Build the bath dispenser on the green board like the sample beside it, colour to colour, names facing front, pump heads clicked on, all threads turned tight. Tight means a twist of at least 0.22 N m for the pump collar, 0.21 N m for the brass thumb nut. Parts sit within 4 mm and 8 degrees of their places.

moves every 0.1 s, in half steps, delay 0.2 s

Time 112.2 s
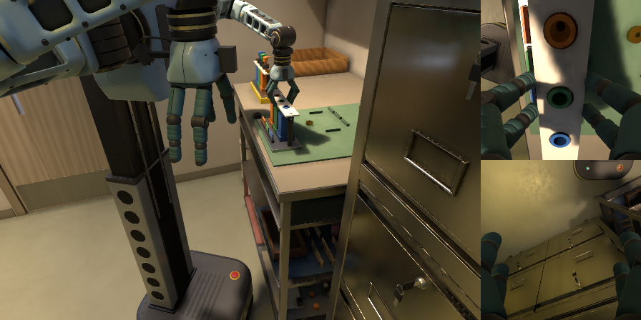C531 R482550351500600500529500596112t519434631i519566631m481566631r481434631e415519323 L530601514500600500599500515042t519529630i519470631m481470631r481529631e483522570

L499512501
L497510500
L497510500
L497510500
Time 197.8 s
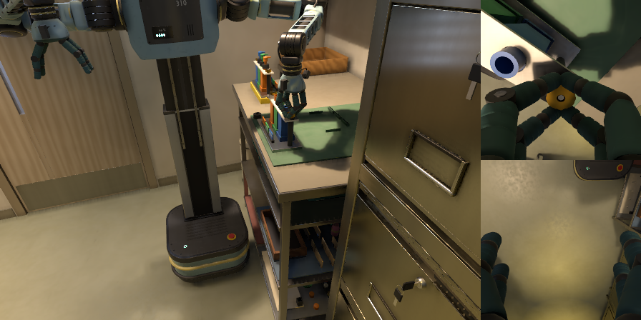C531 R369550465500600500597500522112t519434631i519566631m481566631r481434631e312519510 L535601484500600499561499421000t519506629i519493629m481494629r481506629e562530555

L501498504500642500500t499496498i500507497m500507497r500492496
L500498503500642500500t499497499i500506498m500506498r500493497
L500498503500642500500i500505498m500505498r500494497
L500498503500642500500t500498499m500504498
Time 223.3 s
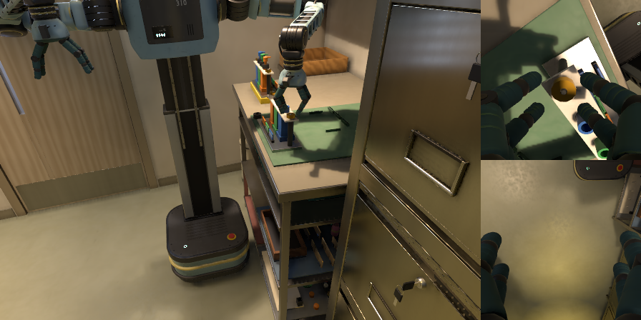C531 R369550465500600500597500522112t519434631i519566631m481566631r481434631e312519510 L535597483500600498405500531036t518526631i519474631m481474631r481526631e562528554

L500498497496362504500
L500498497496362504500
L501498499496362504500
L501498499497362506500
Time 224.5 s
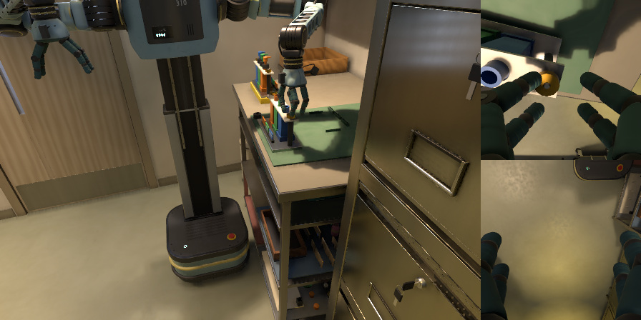C531 R369550465500600500597500522112t519434631i519566631m481566631r481434631e312519510 L536596481501600493546493412036t518526631i519474631m481474631r481526631e562528555

L500500497496364510500
L500504497496376510500e501496496
L500508500496390507500
L500514500497416506500
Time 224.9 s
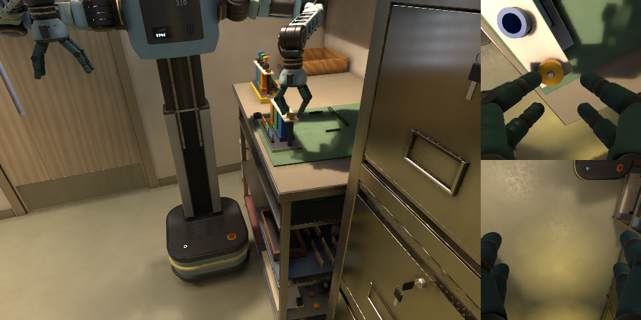C531 R369550465500600500597500522112t519434631i519566631m481566631r481434631e312519510 L536596480502600492595496470036t518526631i519474631m481474631r481526631e562529555

L500522503499440504500
L500524503499466504500
L500522503
hold
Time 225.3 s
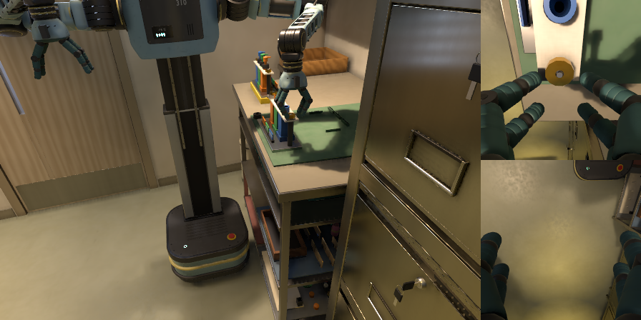C531 R369550465500600500597500522112t519434631i519566631m481566631r481434631e312519510 L536599480503600492599499517036t518526631i519474631m481474631r481526631e562529554

hold
L499502501500500500500
L499500501
hold
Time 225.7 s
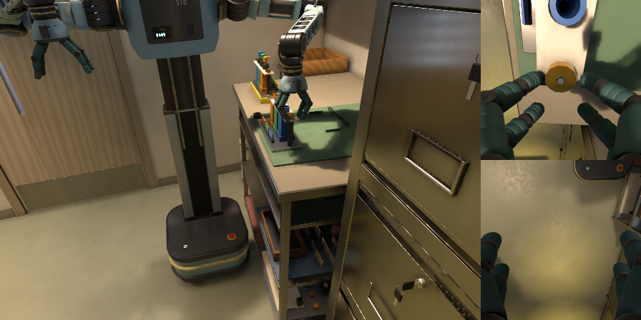C531 R369550465500600500597500522112t519434631i519566631m481566631r481434631e312519510 L536601480502600491598500521036t518526631i519474631m481474631r481526631e562529554

hold
Lt500495500i500505500m500505500r500495500
hold
L499498504t500495500m500505500r500495500
Lt500495500i500505500m500505500r500495500
Lt500495500i500505500m500505500r500495500
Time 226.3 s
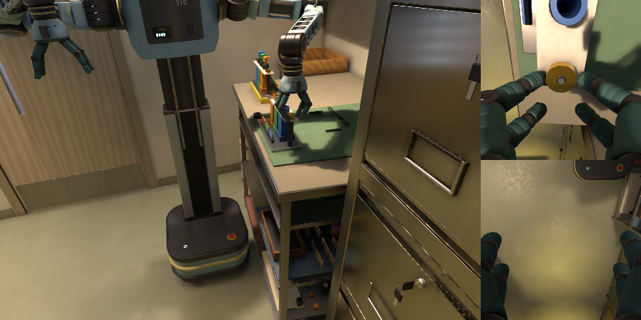C531 R369550465500600500597500522112t519434631i519566631m481566631r481434631e312519510 L536601480502600492598500521029t518522631i519477631m481478631r481523631e562529554

L499498501t501500500m500505500r500495500
Lt500501500i500499500m500505500r500495500
Lm500505500r500495500
Lm500505500r500495500
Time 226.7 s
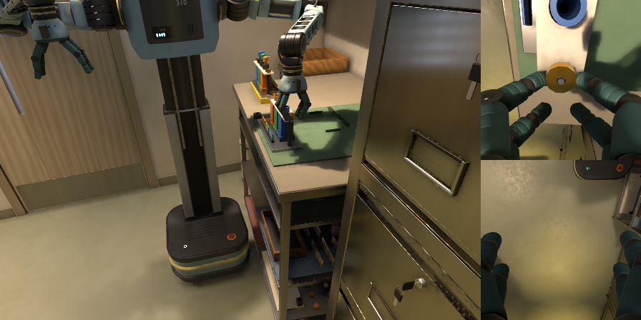C531 R369550465500600500597500522112t519434631i519566631m481566631r481434631e312519510 L536601480502600492598500521025t519521632i519480631m481483631r481518631e562529554

Lm500505500r500495500
Lm500505500r500495500
L499498501500504500500m500505500r500495500
L496498501500522500500m500505500r500495500
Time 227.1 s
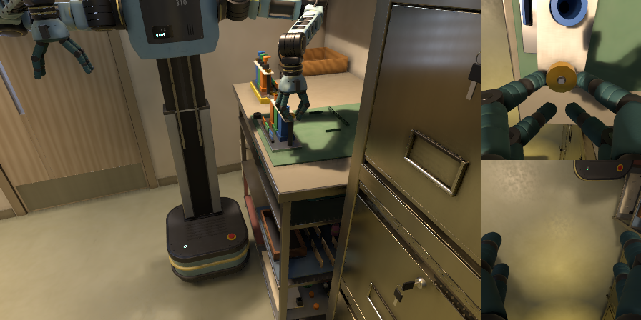C531 R369550465500600500597500522112t519434631i519566631m481566631r481434631e312519510 L536601480502600492598500521027t519522632i519478631m481488631r481512631e562529554

L493498502500542500500m500505500r500495500
L490500502500558500500t500493498i500510497m500508496r500492496
L490500502500564500500t500479491i500530486m500526483r500474483
L489500503500566500500t500468483i500544471m500539466r500461466
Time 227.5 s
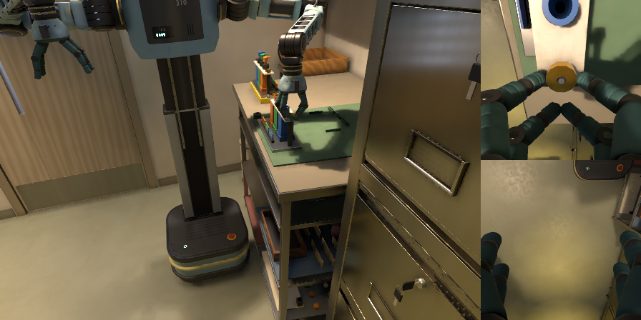C531 R369550465500600500597500522112t519434631i519566631m481566631r481434631e312519510 L535601480501600491600500507027t519522631i519478631m481493631r481507631e562529554

L490498504500566500500t500466479i500547465m500541460r500459460
L489498506500566500500t500467481r500459461
L489498506500568500500m500540461
L490496507500568500500
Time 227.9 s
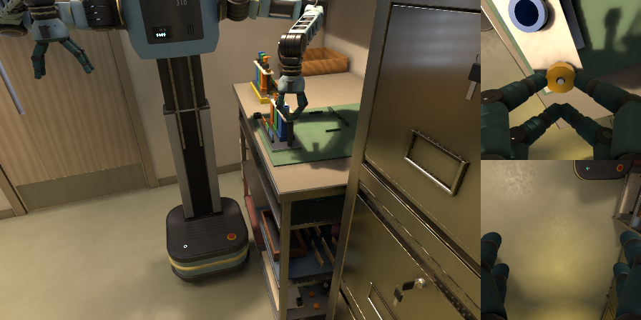C531 R369550465500600500597500522112t519434631i519566631m481566631r481434631e312519510 L533601480498600492595500470021t519518630i519481630m481496630r481505630e562529554

L490496507500568500500
L492498509499566499500
L492498509499566499500
L493498510499566499500
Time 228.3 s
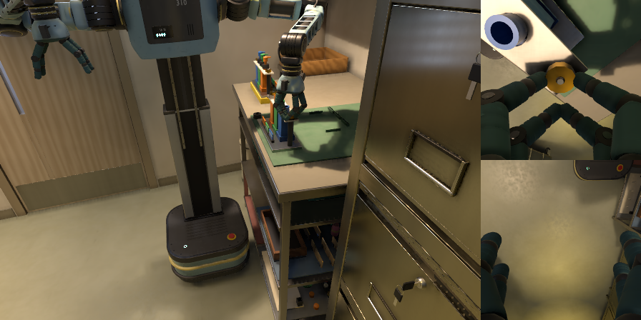C531 R369550465500600500597500522112t519434631i519566631m481566631r481434631e312519510 L532601481494600493577500436021t519518630i519481630m481496630r481505630e562529554

L495496511500568500500
L495496511500568500500
L496498513500568500500
L496498513500568500500
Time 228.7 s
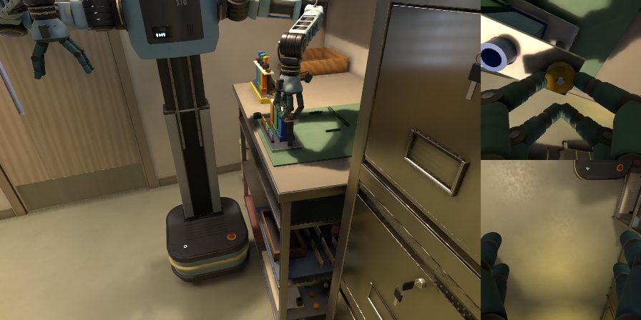C531 R369550465500600500597500522112t519434631i519566631m481566631r481434631e312519510 L531601482492600496548500412021t519518630i519481630m481496630r481505630e562529554

L499498513500568500500
L499498513499568499500
L500498511499564499500
L500498508499548499500
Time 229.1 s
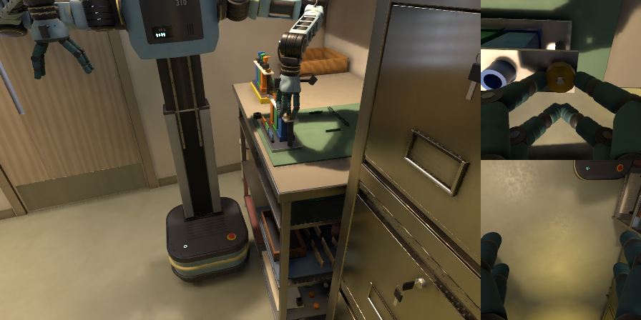C531 R369550465500600500597500522112t519434631i519566631m481566631r481434631e312519510 L530601484491600499512500401021t519518630i519481630m481496630r481505630e562529554

hold
hold
hold
hold
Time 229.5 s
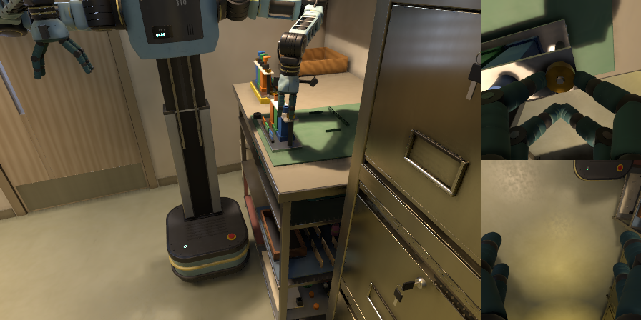C531 R369550465500600500597500522112t519434631i519566631m481566631r481434631e312519510 L530601485491600501488500401021t520518630i519481630m481496630r481505630e562529554

Lt499475488i501539476m500533473r500467473
Lt499491497i500515495m500513493r500487493
Lt500501500i500499500m500499500r500501500
L501496501t500503500i500497500m500497500r500503500
L503486503t500505500i500496500m500495500r500505500
L509474506500500500500t499510501i500492500m500483501r500517501
L531460511501496499500i500491500m500483501r500517501
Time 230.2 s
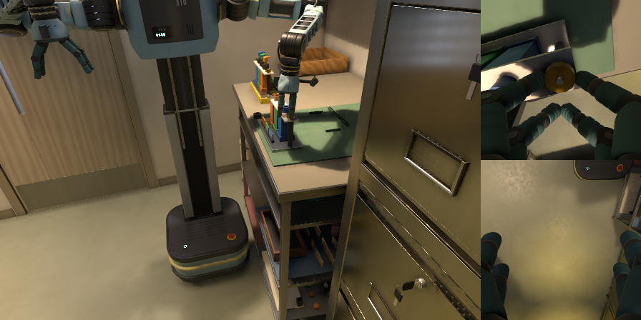C531 R369550465500600500597500522112t519434631i519566631m481566631r481434631e312519510 L530601485491600501487500401027t520521630i519477631m481493630r481508630e562529554

L560450519501490496500t499503501i500496500m500485501
L599452527503482494500t499498500i500502500r500508500
L631460535503478491500
L653472540503474491500m500498500
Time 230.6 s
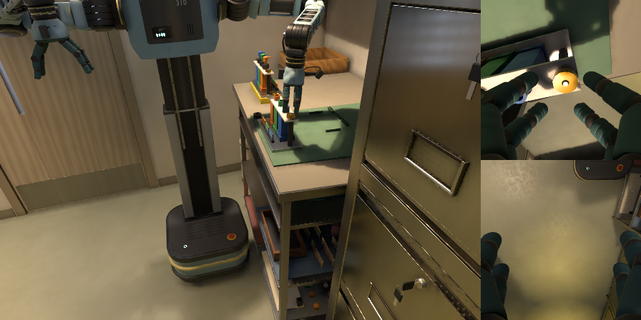C531 R369550465500600500597500522112t519434631i519566631m481566631r481434631e312519510 L538594487493600501491500400041t519528631i519471631m481476631r481524631e562524559

L663484544504472490500
L668496545503470489500
L668504545503470489500
L668506545501472487500
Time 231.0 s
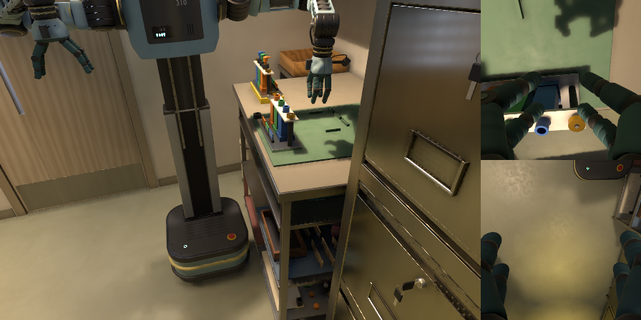C531 R369550465500600500597500522112t519434631i519566631m481566631r481434631e312519510 L561590492497600502504502400036t518526631i519474631m481474631r481526631e561519566

L669508547503472486500
L669508547503472486500
L668510545501472487500
L655512541501472487500
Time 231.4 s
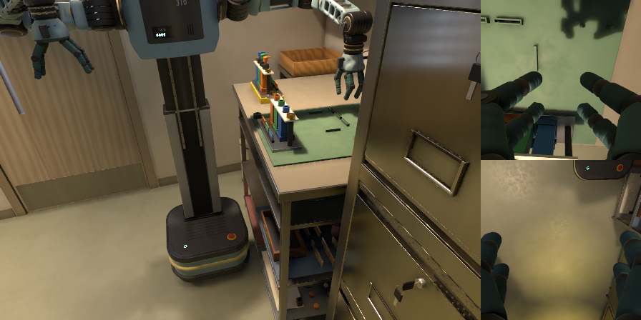C531 R369550465500600500597500522112t519434631i519566631m481566631r481434631e312519510 L589591500502600503521503402036t518526631i519474631m481474631r481526631e561517568

L635516536500476489500
L598516528500482489500
L563514519
L530510509500494494500
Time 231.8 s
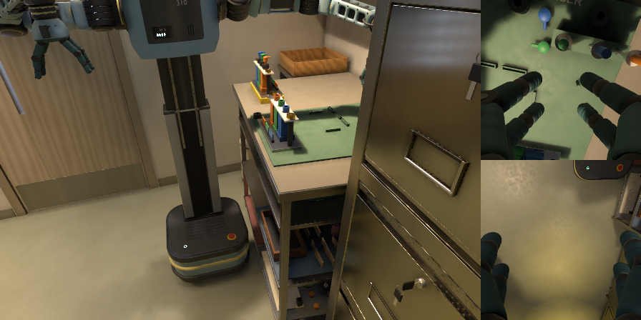C531 R369550465500600500597500522112t519434631i519566631m481566631r481434631e312519510 L614593506507600504535501407036t518526631i519474631m481474631r481526631e562522562

hold
hold
hold
hold
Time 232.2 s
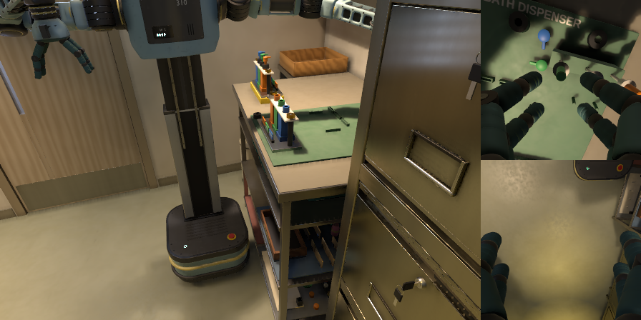C531 R369550465500600500597500522112t519434631i519566631m481566631r481434631e312519510 L620595508509600504539500408036t518526631i519474631m481474631r481526631e562525559

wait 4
L496502501t500495500i500505500m500505500r500495500
L494510500
L492528500500500497500i500505500m500505500
L492544500t500497500i500505499m500506499r500495499
